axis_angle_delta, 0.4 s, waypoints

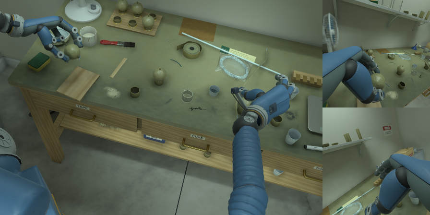R 1001 173 269, 43 71 -56, 90 -34 26, 121, tips 27 1 198, 42 148 200, 11 148 200, -18 64 106. L 425 737 224, 41 -53 -74, -83 -55 -7, 60, tips 27 -28 198, 42 -114 199, 11 -115 200, -19 -68 90. Camera 180 -322 1246, 34 48 -80, 86 -50 7

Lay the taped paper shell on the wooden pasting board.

right position: 0.0 -0.1 -10.9; rotation: 0.72 -0.69 -0.08 0.1; gripper: 12.2; thumb: 0.0 0.0 0.0; index: 0.0 0.0 0.0; middle: 0.0 0.0 0.0; ring: 0.0 0.0 0.0
left position: 0.0 0.0 -10.8; rotation: -0.16 -0.97 -0.17 0.1; gripper: 4.5; thumb: 0.1 -1.1 -0.2; index: -0.1 0.5 -0.1; middle: 0.0 0.5 -0.2; ring: 0.0 0.1 0.1
